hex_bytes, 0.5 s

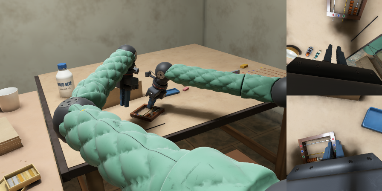R -9 579 1178, -36 90 25, 58 0 82, 12. L -119 489 1029, -13 98 -14, 74 0 -67, 15. Camera 597, -3 41 91, 100 8 0

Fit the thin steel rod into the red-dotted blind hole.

7F380E80480C8067E8BF380A7FD802801800804DD7
